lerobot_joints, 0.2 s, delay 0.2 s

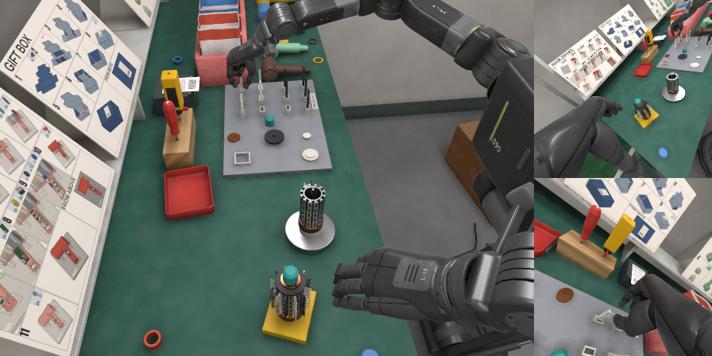R joints 112 53 -119 69 -93 44 -151, 638 -433 128, 8 -1 -100, 99 -14 8, 6, tips 15 31 124, 16 62 126, 6 44 74, -10 40 66, -21 39 60. L joints 94 64 -45 88 101 -100 3, 437 350 333, -9 -15 -98, -86 50 0, 96, tips 15 12 123, 21 -106 124, 4 -106 125, -13 -107 122, -28 -104 102. Torso joints 321. Base. Camera 594 593 840, -1 -67 -74, -100 6 -3
{"right_j1.pos": 111.9, "right_j2.pos": 53.3, "right_j3.pos": -119.1, "right_j4.pos": 69.4, "right_j5.pos": -92.9, "right_j6.pos": 44.4, "right_j7.pos": -151.1, "right_grip.pos": 7, "right_thumb_x.pos": 15.0, "right_thumb_y.pos": 31.5, "right_thumb_z.pos": 124.4, "right_index_x.pos": 15.5, "right_index_y.pos": 62.0, "right_index_z.pos": 125.6, "right_middle_x.pos": 6.3, "right_middle_y.pos": 43.5, "right_middle_z.pos": 73.7, "right_ring_x.pos": -10.1, "right_ring_y.pos": 40.2, "right_ring_z.pos": 65.9, "right_little_x.pos": -21.1, "right_little_y.pos": 39.0, "right_little_z.pos": 59.7, "left_j1.pos": 93.8, "left_j2.pos": 63.8, "left_j3.pos": -45.3, "left_j4.pos": 87.8, "left_j5.pos": 101.2, "left_j6.pos": -100.3, "left_j7.pos": 3.4, "left_grip.pos": 100, "left_thumb_x.pos": 15.1, "left_thumb_y.pos": 12.0, "left_thumb_z.pos": 123.1, "left_index_x.pos": 21.1, "left_index_y.pos": -105.7, "left_index_z.pos": 124.2, "left_middle_x.pos": 4.0, "left_middle_y.pos": -106.2, "left_middle_z.pos": 125.3, "left_ring_x.pos": -12.5, "left_ring_y.pos": -106.9, "left_ring_z.pos": 121.5, "left_little_x.pos": -28.1, "left_little_y.pos": -104.4, "left_little_z.pos": 102.2, "t1.pos": 321.2, "forward.pos": 0.0, "left.pos": 0.0, "turn_left.pos": 0.0}

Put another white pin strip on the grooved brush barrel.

{"right_j1.pos": 111.5, "right_j2.pos": 53.2, "right_j3.pos": -119.5, "right_j4.pos": 69.8, "right_j5.pos": -94.2, "right_j6.pos": 43.8, "right_j7.pos": -149.6, "right_grip.pos": 7, "right_thumb_x.pos": 15.0, "right_thumb_y.pos": 31.3, "right_thumb_z.pos": 124.4, "right_index_x.pos": 15.3, "right_index_y.pos": 61.2, "right_index_z.pos": 125.6, "right_middle_x.pos": 6.6, "right_middle_y.pos": 43.6, "right_middle_z.pos": 74.1, "right_ring_x.pos": -10.3, "right_ring_y.pos": 40.2, "right_ring_z.pos": 65.5, "right_little_x.pos": -20.7, "right_little_y.pos": 39.1, "right_little_z.pos": 59.9, "left_j1.pos": 93.8, "left_j2.pos": 63.8, "left_j3.pos": -45.3, "left_j4.pos": 87.8, "left_j5.pos": 101.2, "left_j6.pos": -100.3, "left_j7.pos": 3.4, "left_grip.pos": 100, "left_thumb_x.pos": 15.1, "left_thumb_y.pos": 12.0, "left_thumb_z.pos": 123.1, "left_index_x.pos": 21.1, "left_index_y.pos": -105.7, "left_index_z.pos": 124.2, "left_middle_x.pos": 4.0, "left_middle_y.pos": -106.2, "left_middle_z.pos": 125.3, "left_ring_x.pos": -12.5, "left_ring_y.pos": -106.9, "left_ring_z.pos": 121.5, "left_little_x.pos": -28.1, "left_little_y.pos": -104.4, "left_little_z.pos": 102.2, "t1.pos": 321.2, "forward.pos": 0.0, "left.pos": -0.1, "turn_left.pos": 0.0}
